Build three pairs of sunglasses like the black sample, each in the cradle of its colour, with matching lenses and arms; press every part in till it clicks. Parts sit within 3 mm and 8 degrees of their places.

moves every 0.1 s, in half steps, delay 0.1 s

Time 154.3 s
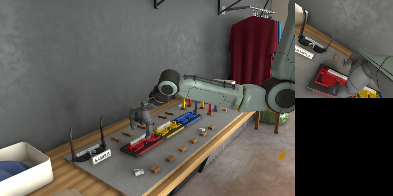C515 R491589454492599509437488576060t521504649i519613650m508553589r487548579e602547413

Rt499494499
hold
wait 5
R501500497t500504501i500497501
R501502487500504500500t500508501i500491501
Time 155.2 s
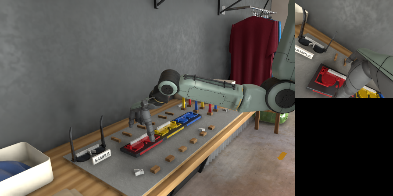C515 R491589454492599509437488576083t520487647i519625648m508553589r487548579e602547413

R500504474498510501500t500511501i500488501
R499506449497518499500t500511500i500489500
R499508427497524497500t500510500i500490500
R500512409497528497500t500510500i500490500
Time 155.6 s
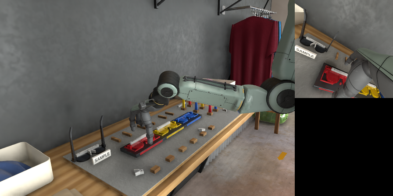C515 R491590448493599508443489581065t520499649i519612650m508553589r487548579e601546412

R501512400496532495500t500510500i500490500
R499512397494534496500t500511500i500490500
R500514399494532496500t500511500i500489500
R501512407494530496500t500510500i500489500
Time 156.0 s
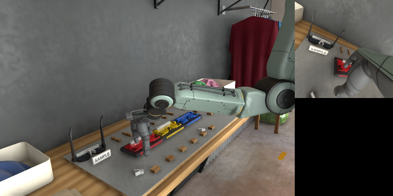C515 R491593427497600507463492593045t520511649i519599650m508553589r487548579e593545406

R500510420495526498500t500510500i500489500
R500506442495520498500t500509500i501489500
R500504463495512498500t500509500i501489500
R500502483t500510500i501491500
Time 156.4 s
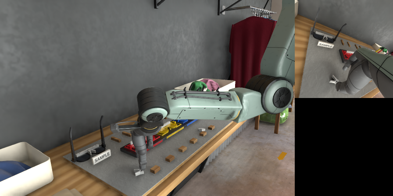C515 R491595409499600505482495598026t520524649i520585650m508553589r487548579e585542400

R500500496t500510500i500496500
R500500500500500500500t500501500
Rt500507498i501491498m500500498r500500499
Rt500502500i500499500m500500501r500500501
